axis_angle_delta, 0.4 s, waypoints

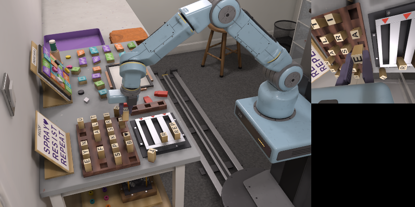R 662 -6 93, 13 -13 -98, -99 -3 -13, 20. Base. Camera 779 939 794, -18 -79 -58, -97 25 -3

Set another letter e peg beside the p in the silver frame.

position: -14.3 2.3 -0.6; rotation: -0.01 1.00 0.00 6.4; gripper: 0.0
base: 0.0 0.0 0.0
